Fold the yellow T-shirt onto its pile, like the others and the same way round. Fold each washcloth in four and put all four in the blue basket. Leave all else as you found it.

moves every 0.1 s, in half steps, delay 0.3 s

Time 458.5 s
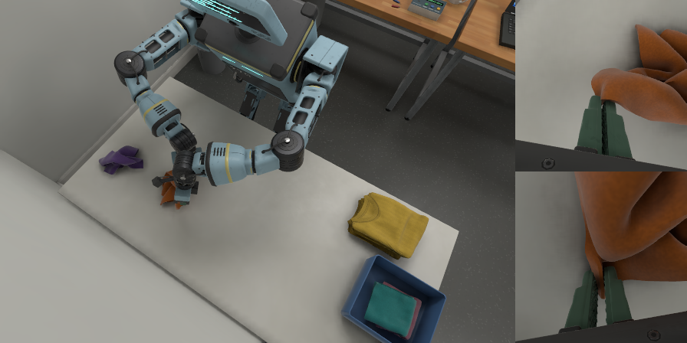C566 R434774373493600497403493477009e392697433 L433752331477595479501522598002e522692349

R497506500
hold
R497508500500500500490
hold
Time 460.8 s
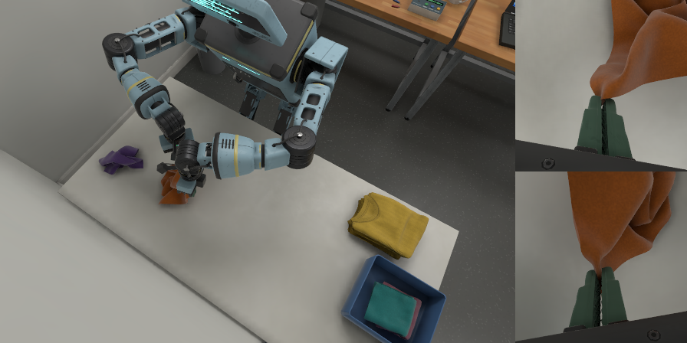C566 R431746377497600498406496466004e387684440 L445737335487598485529518594002e528684348

R505440521499488501500 L548454528504516493500
R509446517499490501500 L548456531505514494500
R512454517500492500500 L548464531504510496500
R512456514500492500500 L546462529503508497500
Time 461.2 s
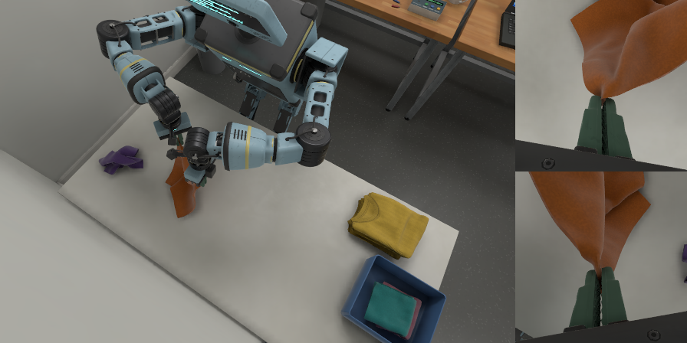C566 R430732382497600496409496459004e385676445 L455727341490599488542515589002e536678347

R513458515500490500500 L545464531503506497500
R513460515500490500500 L544466532501506496500
R513466515500492500500 L544470532503506494500
R513468515500492500500 L542470531e534482504
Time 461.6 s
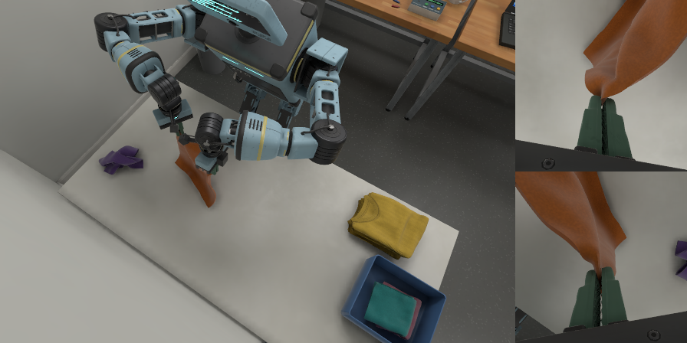C566 R433721385497600496412495453004e385671447 L465718347492599491549512586002e545674346

R515474514501492501500 L541474530503504497500e533482506
R513476512500494503500 L538476530503506497500
R512480511500494500500 L535478527
R512482511500494500500e503484506 L532480527503504497500
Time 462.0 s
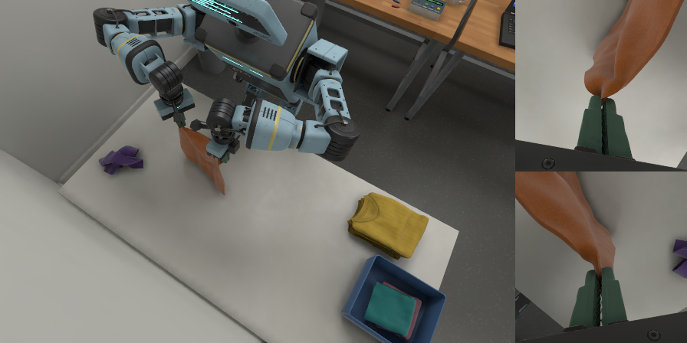C566 R436714389497600495415495448004e385667449 L475712354494600492552510585002e552670347

R510486510500494500500 L529482524503504497500
R510490510 L525486520501504499500
R506496505500498500500 L515494511
hold
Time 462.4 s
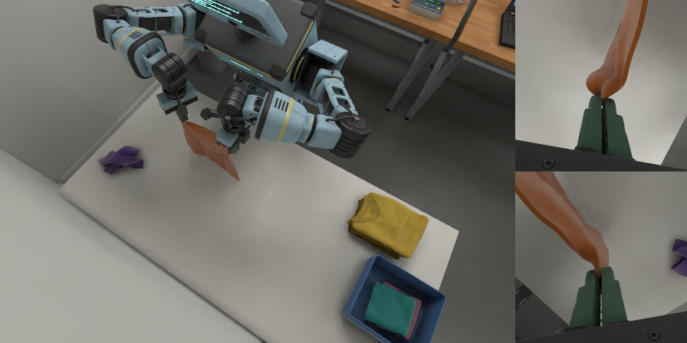C566 R439710391496600495417494444004e386664449 L482707360496600494555508583002e558668348

hold
hold
hold
hold
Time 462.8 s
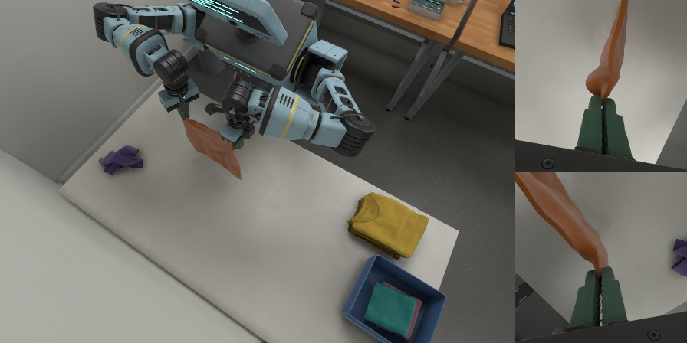C566 R440709392496600495418494443004e387663449 L485706362496600494556507583002e561667348

hold
hold
hold
hold
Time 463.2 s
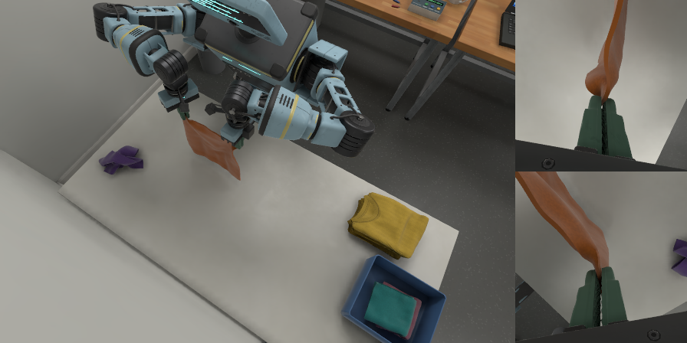C566 R440709392496600495418494443004e387663449 L485706362496600494556507583002e561667348

hold
hold
hold
hold
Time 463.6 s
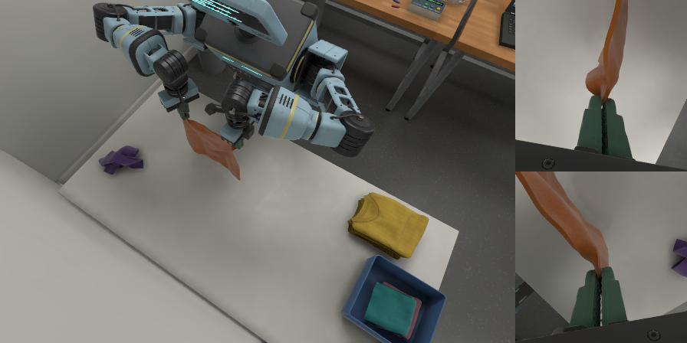C566 R440709392496600495418494443004e387663449 L485706362496600494556507583002e560667348

hold
hold
hold
hold
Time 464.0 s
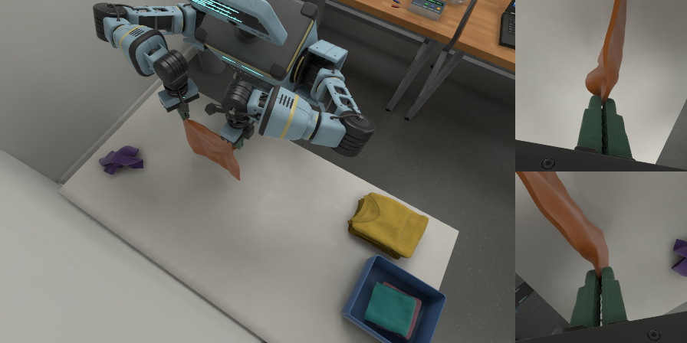C566 R440709392496600495418494443004e387663449 L485706362496600494556507583002e560667348

hold
hold
hold
hold
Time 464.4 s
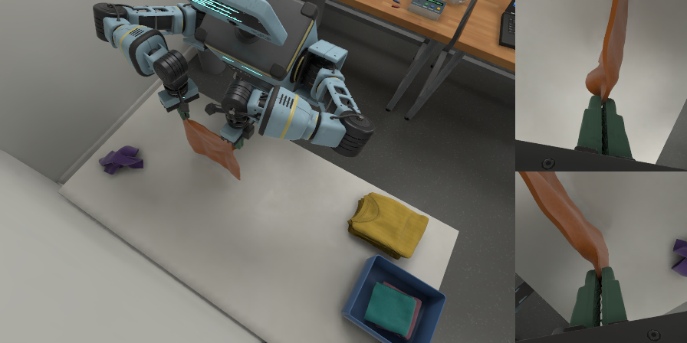C566 R440709392496600495418494443004e387663449 L485706362496600494556507583002e560667348

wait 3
B500502500
B499505500
B498508500
B498512500
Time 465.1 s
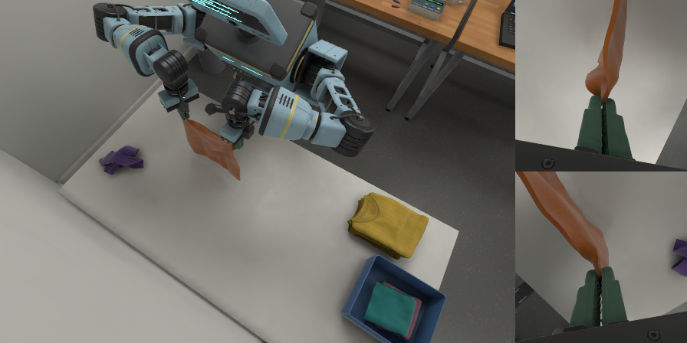C566 R440709392496600495418494443004e387663449 L485706362496600494556507583002e560667348

B497516500
B496519500
B496521500
B495524500
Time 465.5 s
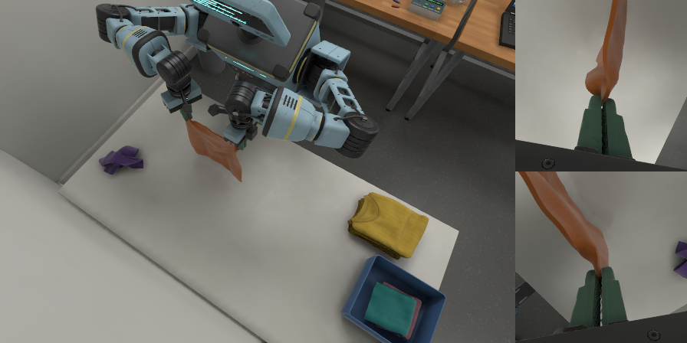C566 R443709391496600495418494443004e390663448 L488706361496600494556507583002e564667347

B494527500
B494530500
B494532500
B494534500
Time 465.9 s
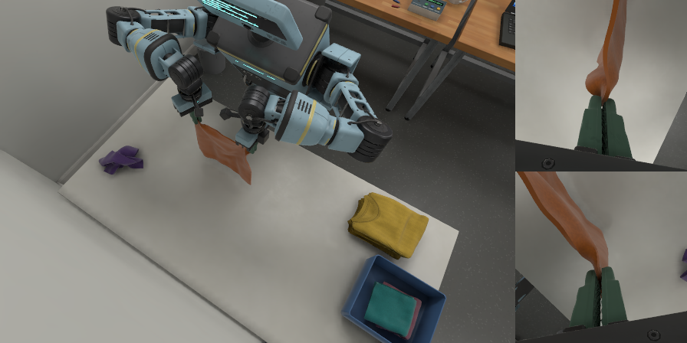C566 R452709388496600495418494443004e399663445 L497706358496600494556507583002e572667344

B493535500
B493536500
L501498501 B493538500
B492538501
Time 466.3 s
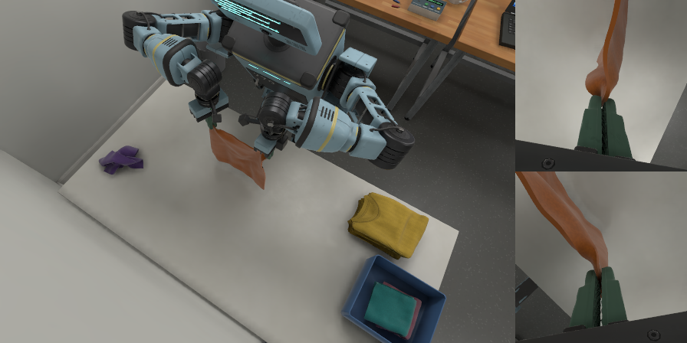C566 R465709382496600495418494443004e412663439 L510706352496600494556507583002e586667338

B492538501
B493538500
B493538500
B493537500
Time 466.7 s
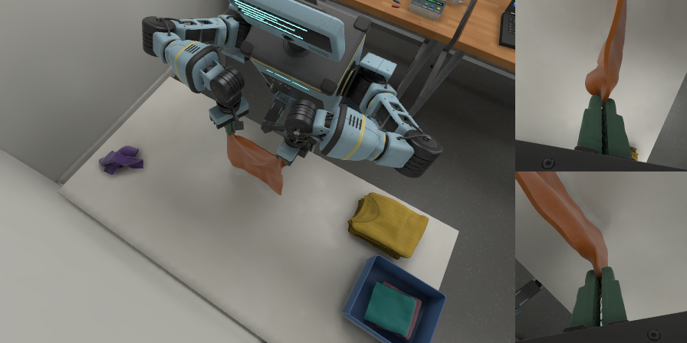C566 R481709376496600495418494443004e428663433 L526706346496600494556507583002e601667332

B493536500
B493535500
B493533500
B494531500
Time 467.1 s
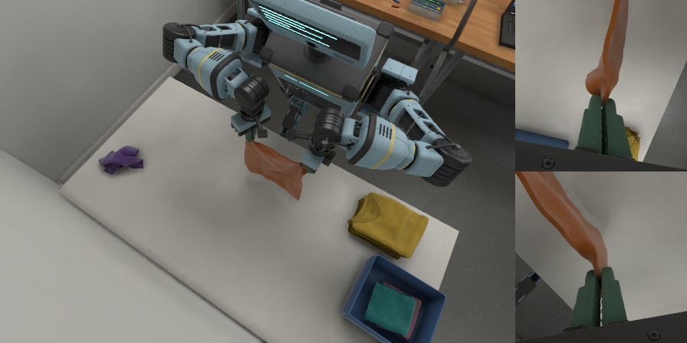C566 R496709370496600495418494443004e443663427 L542706340496600494556507583002e617667326

B494529500
B495526500
B496523500
B496520500
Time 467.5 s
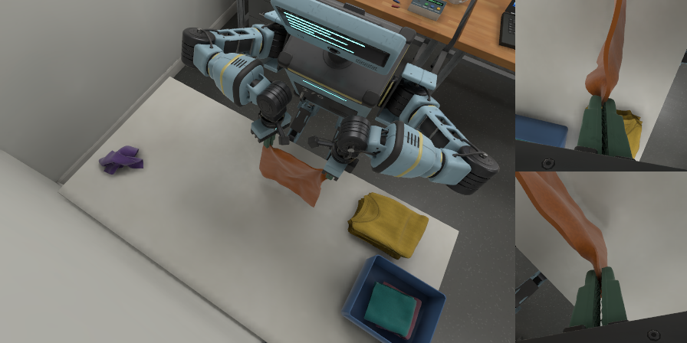C566 R511709364496600495418494443004e457663421 L556706334496600494556507583002e631667320

B496517500
B497514500
B498510500
B499507500
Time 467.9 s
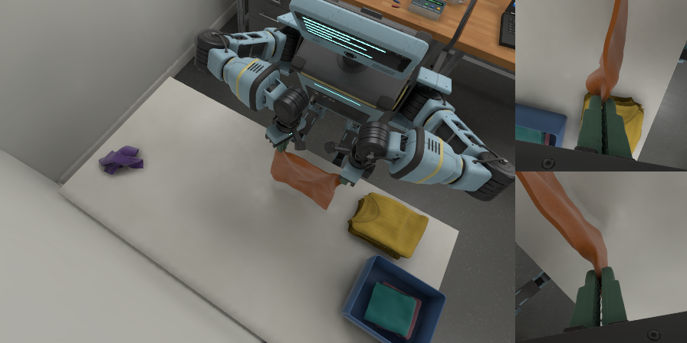C566 R520709360496600495418494443004e467663417 L566706330496600494556507583002e641667317

hold
hold
hold
hold
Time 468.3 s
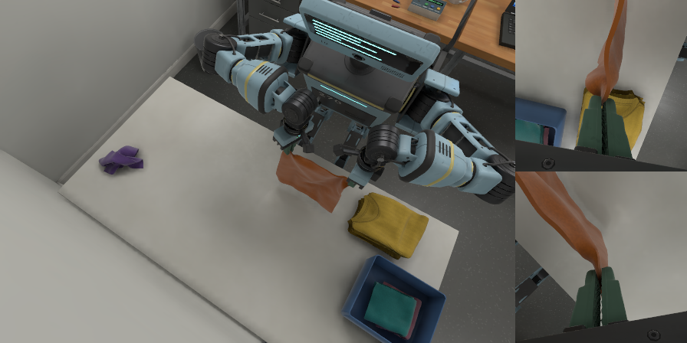C566 R525709358496600495418494443004e472663415 L570706329496600494556507583002e646667315

hold
hold
hold
hold
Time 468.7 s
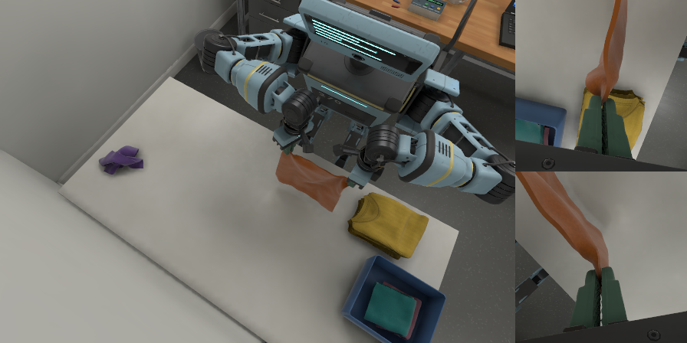C566 R525709358496600495418494443004e472663415 L570706329496600494556507583002e646667315

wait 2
R509500522500498500509 L511500521
R519502545500498500508 L520500543
R519502553500500500506 L523500549501500499500
R517502549501500499490 L521500545
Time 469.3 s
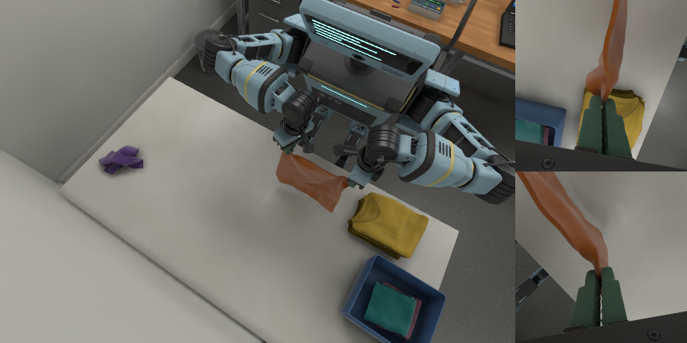C566 R525709359496600495418494443005e472663415 L571706329496600494556507583002e646667315

R516504542501498499500e492492517 L518500539
R513506536 L515502533
R510506531 L511502526
R506508522501498499500 L506504520504500498500
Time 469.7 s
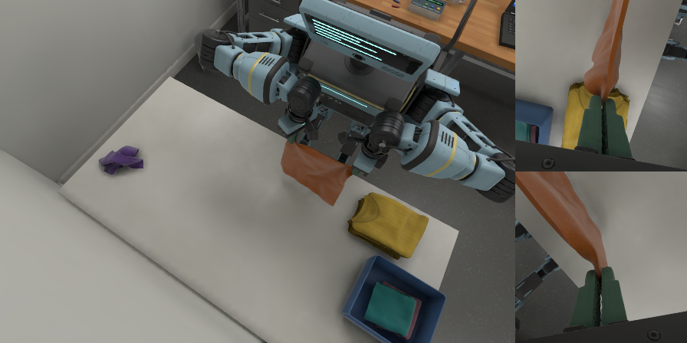C566 R529709370497600495418494443004e470663419 L575706339497600494556507583002e648666315

R503512511 L502506510
R499516501504500498500 L499512499503500497500
R493524490506504497500 L494522486503500497500
R487534482506504497500 L486534476506500497500e498516493
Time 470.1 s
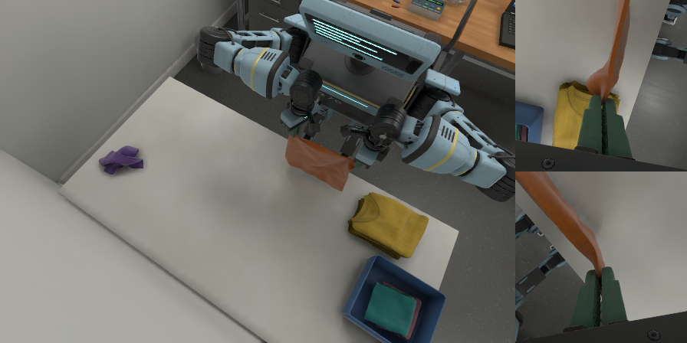C566 R531711376497600495419495442004e468662421 L577706344497600496556505583002e648665316

R481538477504504498500 L482540470506500497500
R481538474503506497500 L479542467503502497500
R481534474501506499500e497516494 L480538468
R481532474500506500500 L480534468500500500500
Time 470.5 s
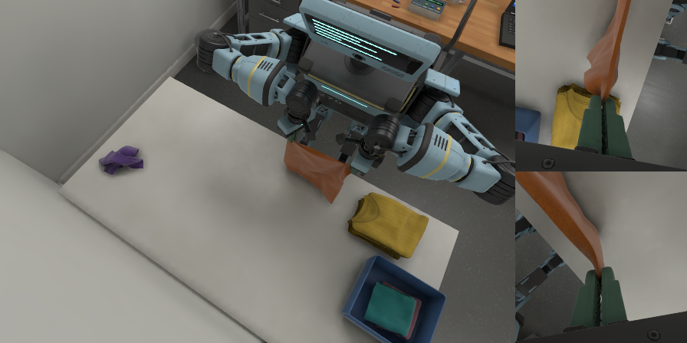C566 R529717373499600499417498444004e467666420 L575712341499600499556501583002e647668314

R481530474500508500500 L480532468
R479530472500508500500 L479532467
R479528470500506500500 L476532467
R479528470500508500500 L475532466
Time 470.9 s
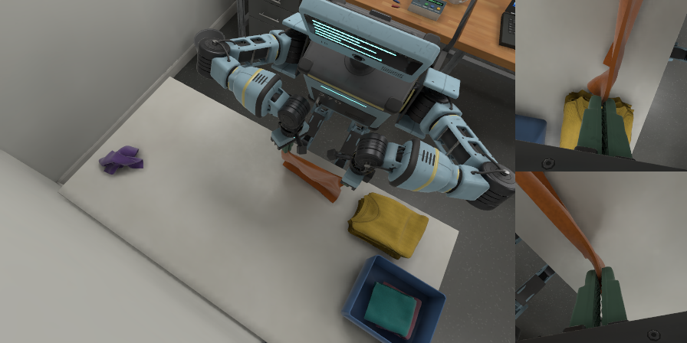C566 R525725367500600500415500448004e466670419 L571720334500600500556500583002e645673313

R479530470500508500500 L476532464
R479530470500508500500 L479532464e487514496
R478528468500508500500 L478532465e486510498
R478530468500508500500 L478532465
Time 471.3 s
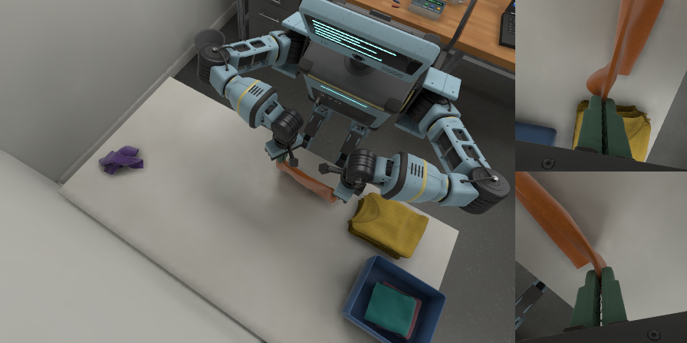C566 R520731360500600500412500453004e466675416 L565727326500600500556500583002e641677311

R479530470500508500500 L479532467
R481528471499508501500e504512490 L478530465
R481530471499508501500e507510487 L479534467
R479530470500510500500e505512488 L479534470
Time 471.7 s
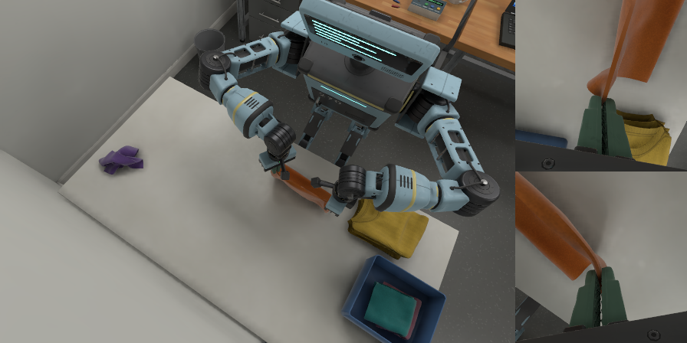C566 R516738353500600500409501458004e467679414 L560735319500600500556500583002e637681310

R478530471500510500500 L479532470
R479530472500508500500 L480532468
R482528472500508500500 L480530468
R481528474500508500500 L481530471
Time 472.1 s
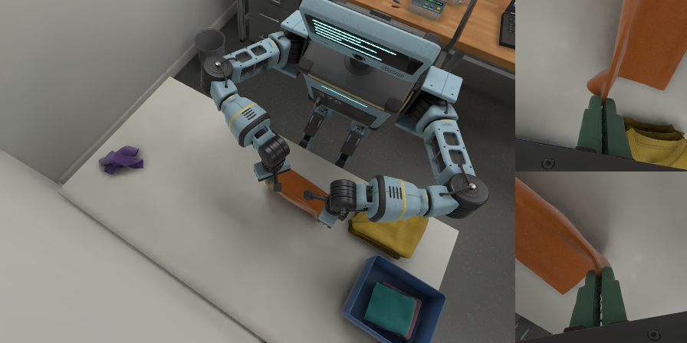C566 R511744347500600500407500464004e468682411 L556742312500600500556500583002e633685310

R481526474499508501500 L481530471
R481526474499508501500 L481530471
R481526474500508500500 L482528472
R482524475500508500500 L483528474
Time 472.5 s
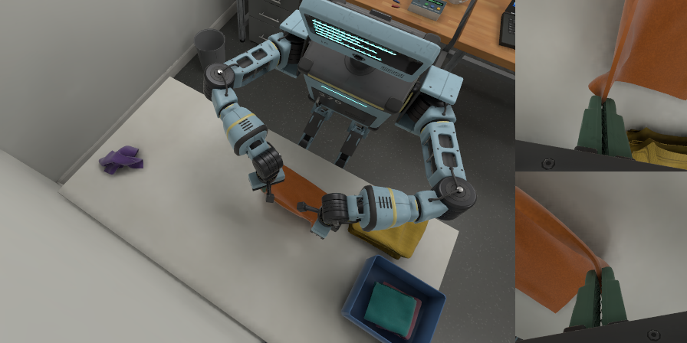C566 R507750341500600500405501469004e469686408 L551749305500600500556500583002e628689310

R484524477499508501500 L485526475
R484522477499508501500 L485526475e482508505
R484522479500508500500 L485524475
R485520481500508500500 L485524478
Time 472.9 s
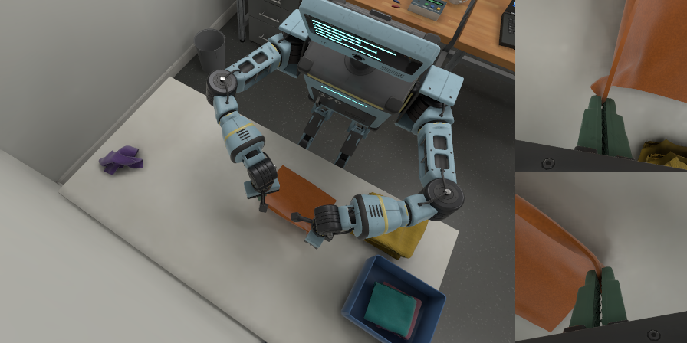C566 R503756335500600500403500474004e471690405 L547755299500600500556500583002e623693310

R485520481500508500500 L487524479
R487518482500506500500 L488520481
R491510489499504501500 L494512486
R496502496
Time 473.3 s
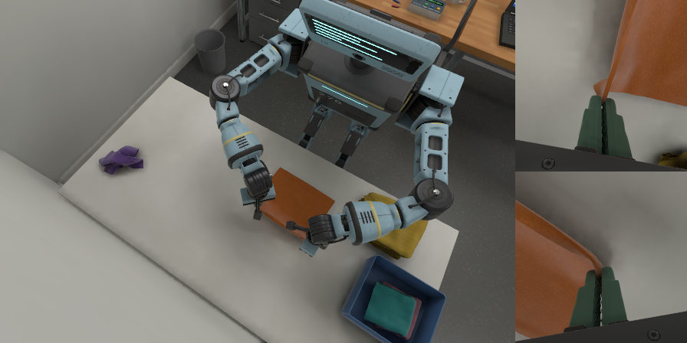C566 R500761330501600500402501480004e473693403 L544760294500600500556500583002e618696312

hold
hold
hold
R503494506501498501509 L504492507
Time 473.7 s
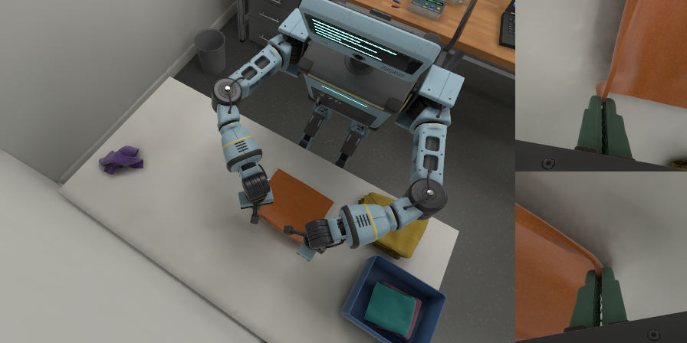C566 R499763328500600499402500482004e475695401 L542763292500600500556500583002e616698312

R506490511501496501507 L508484512
R508488512500496500500 L510480515
R508488512500494500490 L512482519
R509488514501494499500 L512482519
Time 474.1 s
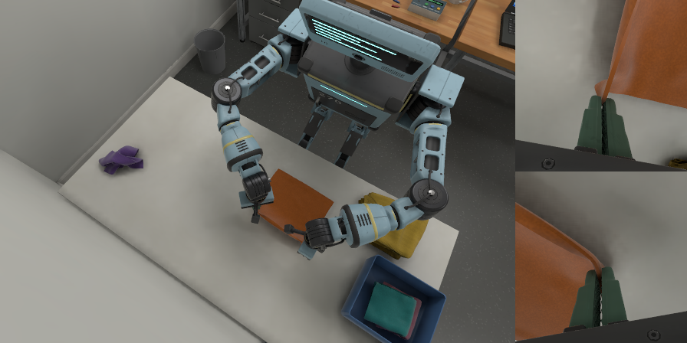C566 R499762329500600500402500481005e475694401 L543762292500600500556500583002e616697312

R510488515501494499500 L512482519
R512488517500492500500 L515482522
R513490518501492501500 L516484523
R515490519501490501500 L517484526e520486496
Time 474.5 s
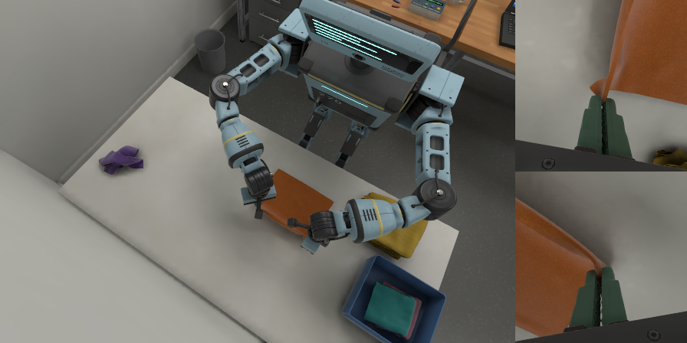C566 R501759332500600500403500477004e473693403 L545758296500600499556500583002e620695311

R515492519500488500500e492488509 L518486528e518484498
R515492522500486500500 L521488530e520490496
R515492522500486500500 L522488532e524488498
R516494523501486499500 L522490535
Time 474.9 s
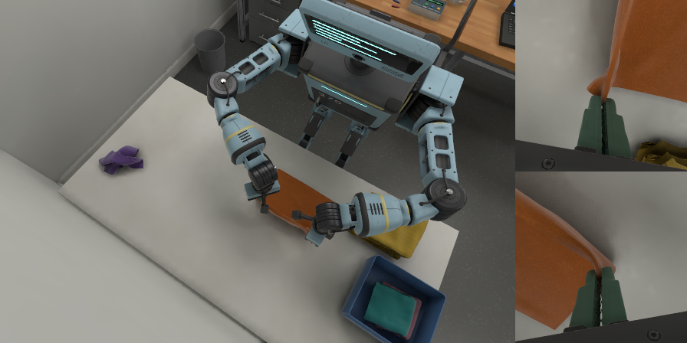C566 R504757336500600500405500470004e472691405 L549754302500600500556501583002e624693310

R516494523501486499500 L521492533
R518502525500486500500 L522500535
R516502523500486500500 L524500533
R518504525500486500500 L524506533
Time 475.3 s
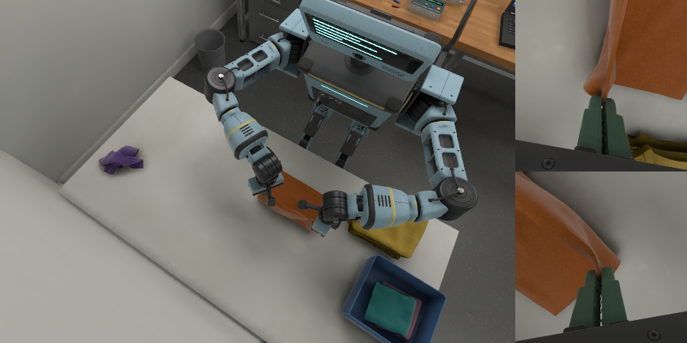C566 R508755341500600500408500460004e470689407 L553752309500600499556501583002e630690310

R518508525500488500500 L522512535
R518510525501488499500 L521516533
R517512526501488499500 L522518532
R515514525500488500500 L521518530501500499500
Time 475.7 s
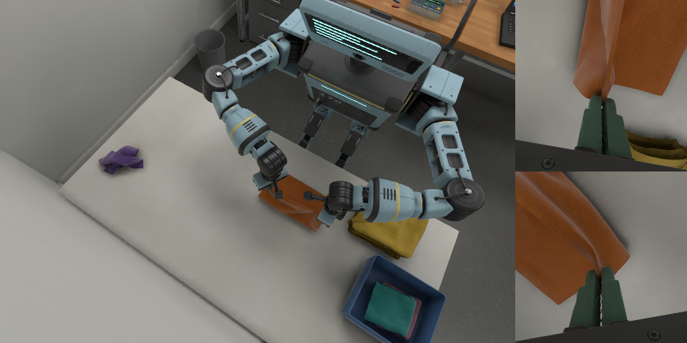C566 R511756346500600500413500451004e468689409 L559752316500600499556501583002e634690309

R516514523500488500500 L519518529e508500500
R515514522500490500500 L518518525
R513516521500492500500 L516518523
R512516519500492500500 L516520523
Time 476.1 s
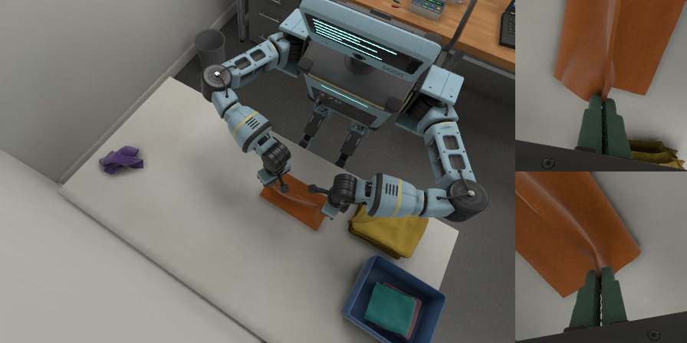C566 R515759352500600500417500444004e467690411 L563756323500600500556500583002e638692309

R512518519501492499500 L515522522
R512518517500494500500e500500500 L512522519
R512518517500494500500 L512522517
R510516515500494500500 L512522517
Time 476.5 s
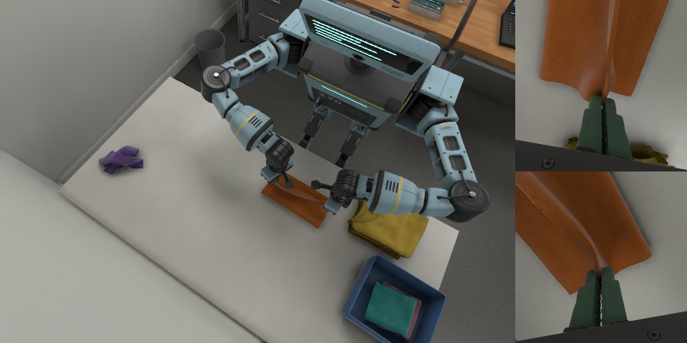C566 R518762356500600500421500438004e466692412 L567761329500600500556500583002e640693309

R509518514500494500500 L510522515
R508516512 L509520514
R509514511500496500500 L509518511
R504508507 L504512507
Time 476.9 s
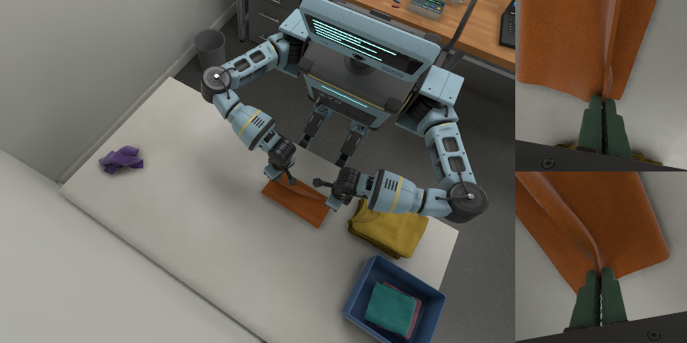C566 R520766360500600500424500435004e466693412 L569766332500600500556500583002e641696309

hold
L500500500
hold
R501500501500500500512 L500500500500500500512
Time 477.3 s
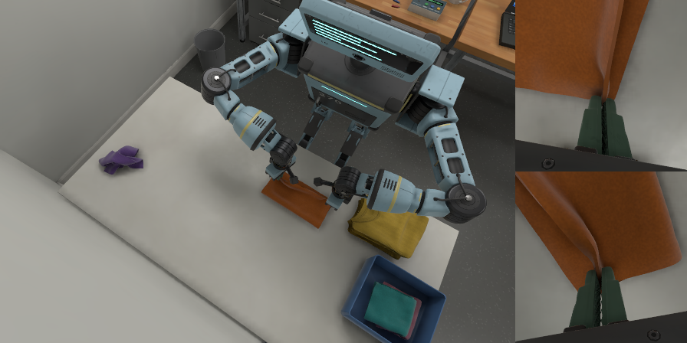C566 R522769361500600500425500434004e466694412 L571769334500600500556500583002e641698309

R503502506 L503500503
R506502511500502500524 L506498505501500501514
R509500514 L506498508
R509498514501500501514 L506498508500500500508
R509496514 L506498508
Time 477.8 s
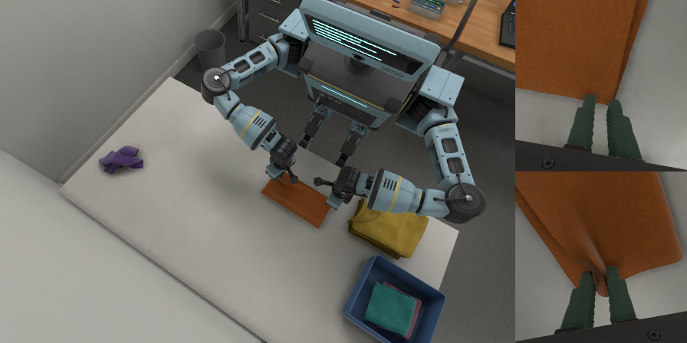C566 R522769362500600500425500434016e466694412 L571769335500600500556500583014e642698309

R510496512500500500500 L504498507
R509496514500502500500 L504496507
R508496515500504500500 L506494505
R509492517 L507492507
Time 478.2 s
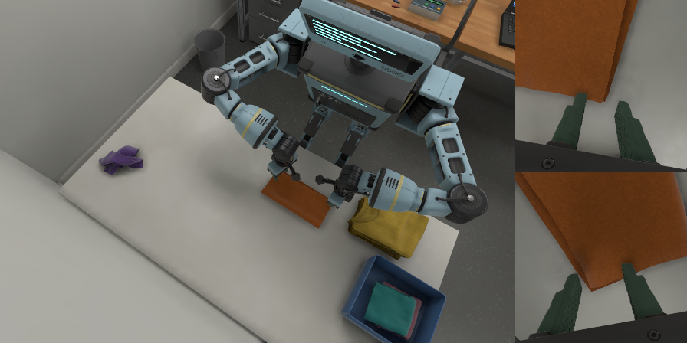C566 R524769365499600501425500434044e466694412 L572768336500600500556500583032e643698309

R511486518 L507488507500500500508
R509470519501504499500 L506470505
R503452517501510499506 L500452503500498500514e501468501
R493436516500518500500 L492436500500490500500e496462502
